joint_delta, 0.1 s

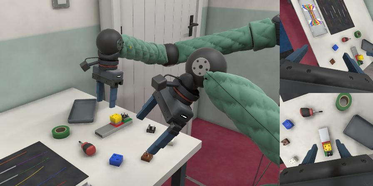R joints 71 25 -59 85 -114 103 16, 905 -91 121, 12 6 -99, 56 -83 2, 58. L joints 53 41 -39 113 -130 91 52, 830 213 174, 58 -17 -80, 1 -98 21, 110. Torso joints 565. Camera 963 735 516, -20 -89 -41, -98 22 0

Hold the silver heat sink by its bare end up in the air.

R515478448446529492496500 L501499500500500501500500
